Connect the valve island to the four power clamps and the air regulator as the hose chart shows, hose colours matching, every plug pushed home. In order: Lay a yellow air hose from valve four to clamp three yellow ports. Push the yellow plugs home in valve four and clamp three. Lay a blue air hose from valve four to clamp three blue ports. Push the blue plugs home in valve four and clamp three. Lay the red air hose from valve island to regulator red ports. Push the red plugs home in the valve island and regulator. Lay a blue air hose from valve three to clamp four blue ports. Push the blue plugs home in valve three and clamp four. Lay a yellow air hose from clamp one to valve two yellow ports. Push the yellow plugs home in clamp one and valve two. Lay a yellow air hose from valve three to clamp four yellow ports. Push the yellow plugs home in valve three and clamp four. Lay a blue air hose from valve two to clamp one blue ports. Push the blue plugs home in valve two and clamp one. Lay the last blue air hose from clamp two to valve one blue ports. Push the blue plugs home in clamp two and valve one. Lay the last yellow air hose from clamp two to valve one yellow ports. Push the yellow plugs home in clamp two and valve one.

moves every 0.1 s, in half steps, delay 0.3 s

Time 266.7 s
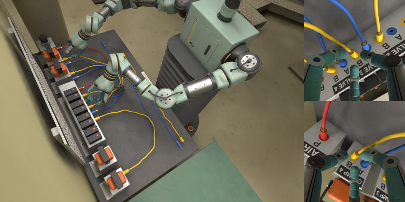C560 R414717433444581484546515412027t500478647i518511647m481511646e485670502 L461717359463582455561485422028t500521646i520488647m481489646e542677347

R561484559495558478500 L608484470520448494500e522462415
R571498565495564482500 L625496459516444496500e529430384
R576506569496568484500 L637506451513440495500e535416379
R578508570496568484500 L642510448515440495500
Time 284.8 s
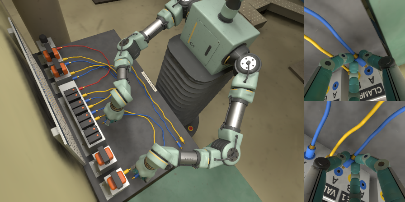C560 R479725336476597492560508421008t500482650i507505647m493506647e497674411 L518725275478597489548500412008t500519650i507495647m493495646e600677291

R500498509 L500496504
L498496505
R500496509
L500494504
hold
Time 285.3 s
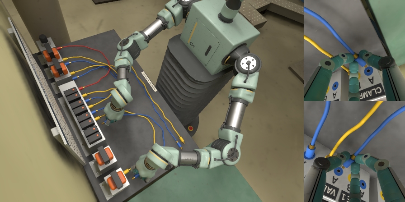C560 R479725336476597492560508420008t500482650i507505647m493506647e497674411 L518725275478597488548500412008t500519650i507495647m493495646e600677291

hold
hold
R495498498 L496496500500502500500
R488498495 L487498497501504497500
R484498490499498503500 L481498494501506497500
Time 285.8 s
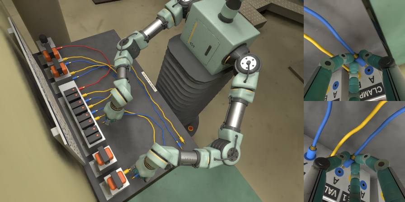C560 R478725336476597492560508420008t500482650i507505647m493506647e496675411 L518725275478597488548500412008t500519650i507495647m493495646e600677291

R483498488 L481498494501506497500
R485498492 L484496495
R488496495 L488494495
R492496497 L492494497
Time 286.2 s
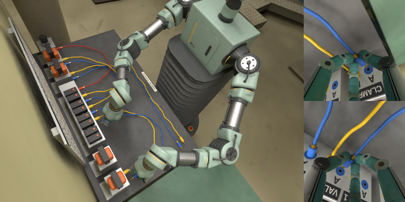C560 R477725335476597492560509421008t500482650i507505647m493506647e497674410 L516725275479597489546500411008t500519650i507495647m493495646e598677292

R492496497 L492496497
R492496497 L492496497
R492496497 L492496497498500501500
R492496497 L492496497
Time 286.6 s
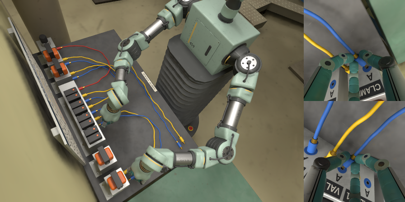C560 R474725333475597492561509421008t500482650i507505647m493506647e498673409 L514725273479597490545500411008t500519650i507495647m493495646e595676293

R495496498 L492496497
R496496500 L495494498499500503500
hold
hold
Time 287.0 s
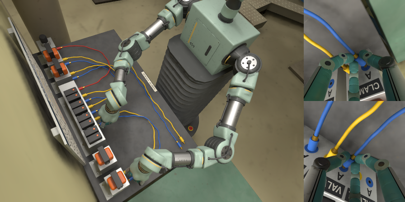C560 R473725332475597492561509421008t500482650i508505647m493506647e499672407 L512725272479597490545500411008t500519650i507495647m493495646e593676293

hold
R498496501496500506500t500505497i504502500m494501500 L499498503496500505500t500494496i505498499m495499500
R499498503494498514500t500499496i511505499m487505499 L499498503489500510500t500500495i512494499m488495500
R503500505490498525500i513506499m486505500 L503500505480500519500i513494499m486494500e535532502
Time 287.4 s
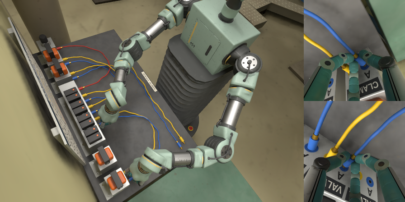C560 R473725332475597492561509421008t500482650i508505647m493506647e499672407 L512725272478597489545500411008t500519650i507495647m493495646e593676293

R506502508485496532500t500498496i512505499m487504500 L504502507472500525500t500501496i513495500m487495501
R506502508483496538500t500499499i505502500m488503501 L505504506468500530500t500501499i505498500
R506504508482496540500t500499501i499500501 L505506506466502531500t500501501i499501501m499500501
R504504507482496540500i497498501 L505504506465502533500m502501500
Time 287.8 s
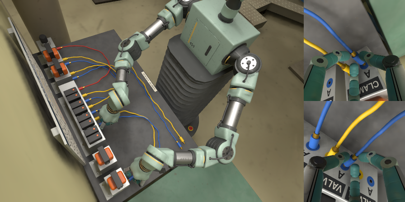C560 R472726332465593487560512421024t500481645i519511646m483510646e497675410 L511725272471594481545496411025t500519645i519489646m482490646e598680293

R505504504482496540500m498501500 L505504506465502533500i497501501m504502500
R503506505482496540500m504499501 L505504504465500533500i498501500
R503506505481496541500m506498500 L502504504465500533500
R501506506481496541500m506498500 L501504502465500533500m501500500
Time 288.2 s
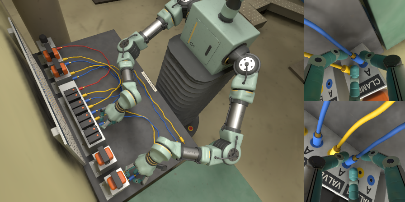C560 R472726332447582479559517421029t500480646i518511647m476512646e496679415 L512726272457584466546488412026t500520646i519490647m480489647e606685294

R501504506481496541500 L501504502465500533500
R500504504483496542500 L503504501464500532500
R500502504483496542500 L502504499464500532500
R499502503483496542500 L500502500465502533500
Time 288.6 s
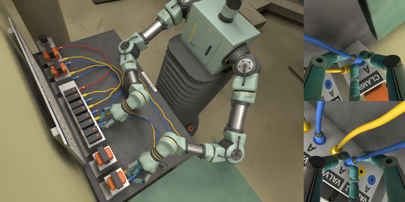C560 R471727332429563469555523420024t500480646i517510647m482510646e497687420 L511727271441564450549479415024t500520646i517490647m483490647e616693297

R499502503481496539500 L500502500466502531500
R499500503488496529500 L501500502475502522500
hold
L499496503494500505500
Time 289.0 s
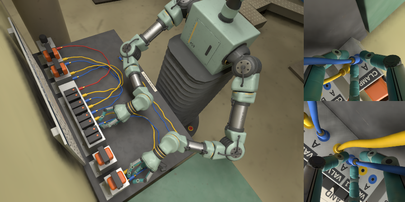C560 R471727332418544463551528419024t500480646i517510647m483510646e499690421 L511728270432545441553474419024t500520646i517490647m483490647e621699301

R502496504498500501500
hold
hold
Rt500505500i495497500m504498500 L502498504t500496501i495503500m505503500
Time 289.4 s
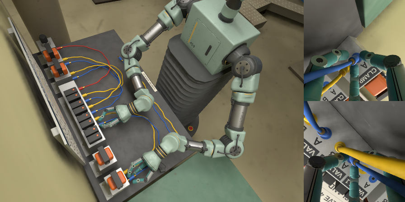C560 R471727332415534460550530419024t500480646i517510647m483510646e500692422 L511728270429535438554471421024t500520646i517490647m483490647e623703305

R499498503 L502500504
Rt500505500i495497500m504498500 Lt500495500
Rt500505500i495497499m504498500 Lt500494500i495503500m505503500
Rt500505500i495497499m504498500 Lt500494500i495503500m501500500
Rt500501500i498499499m501499500 Lt500496498i494503497m506503497
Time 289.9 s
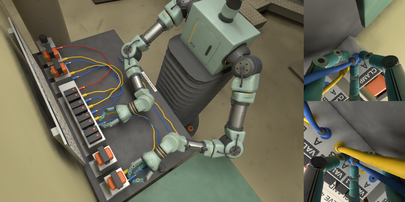C560 R471727332415534460550529418018t500484646i514508647m485509646e500693422 L511728270429534438554471421018t500517647i515492647m485492647e623703305

Rt500508495i487493492m512493493 Lt500487492i483510488m518510488
Rt500517489i476487483m522487484 Lt500483489i478513483m524514483
Rt500523485i470483476m529483477 Li479512485m523513484
Ri472484478m528484478 Lt500483490i479512485m524513484
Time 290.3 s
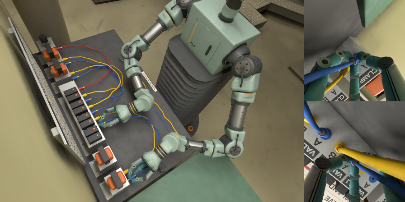C560 R471727332415534460550529418013t500486647i513507648m487508647e500693422 L511728270429534438554471421013t500513648i512493648m486492648e623703305

R498496501 L497496499t500481489i477513483m526515481
R492496497t500521487i473484479 L491494496t500479487i474515480m529517478
R485494492 L486492489t500478486i473516479m530517477
R478494489 L479492486m529518477
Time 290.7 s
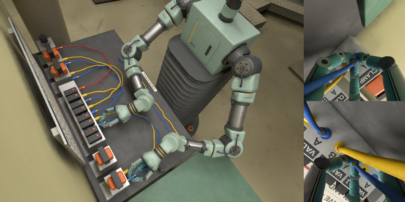C560 R470727332415534460550529418009t500488645i510506646m488507646e500692422 L511728270429534438554471421010t500512646i510494646m487493646e623703305

R476494488 L478494484t500479487
R473496487 L479496486
Rm526484480 L480498488
R476500488 L480500488
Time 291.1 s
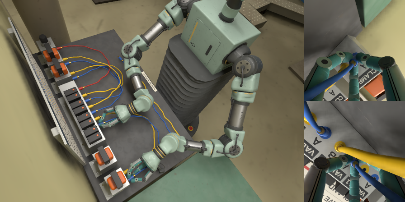C560 R470727331415535460550529419009t500488645i511506646m489507645e500691421 L510727269429534438554471421009t500512645i511494646m489492646e621703305

hold
hold
hold
R490498498 L494500496
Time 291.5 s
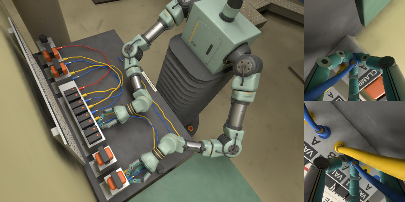C560 R469727331415535460550529419009t500488645i511505646m489507645e500691420 L508727269429534438554471421009t500512645i511495646m489492646e620703305

R500498504 L503500501
R505498506e497502504 L506500504
R509498509e497502504 L507500505
L507498505
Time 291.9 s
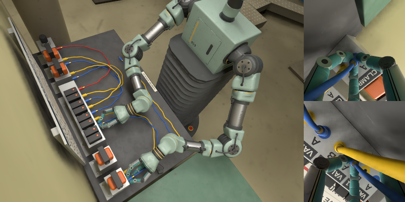C560 R469727331415535460550529418009t500488645i511505646m489507645e500691420 L508727269429534438554471421009t500512645i511495646m489492646e619703305

hold
hold
hold
Rt500511494i485491491m515491491 L505498504t500489494i485508491m516510491
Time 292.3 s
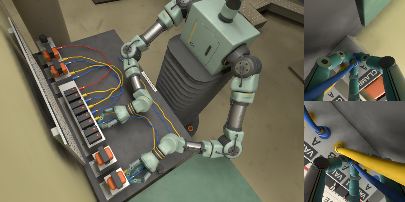C560 R469727331415534460550529418009t500488645i510505646m488507645e500691421 L509727269429534438554471421009t500512645i510495646m488492646e621703304

R503498505t500499500i500499500m501500500 L504498503t500501500i499500500m501500500
R502498504t500498500i501501500m499501500 L501498502t500502500i501499500m499499500
R501496502501500497500t500498500i502501500m498501500 L500496500503498496500t500502500i502499500m498499500
R501492502504502491500t500497499i503502499m498501499 L499492503507498492500t500503499i503499499m498499499
R504488503507504483500t500495500i506503500m496502500 L500488504513496486500t500505500i506497500m496498499
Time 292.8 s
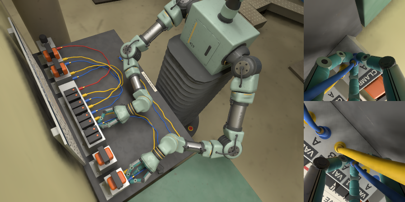C560 R469727331415534460550529418011t500487646i511506646m488507646e500691421 L509727269429534438554471421011t500513646i511494646m488492647e621703304

R509482504512506471500i505503500m496502500 L505482509520494478500t500505500m496498499
R513478507515508463500t500497501 L509478513528492470500t500504501m497499500
R515476508518510457500t500498501 L513474516532490466500
R515476508518510455500e497472477 L514474518534490465500
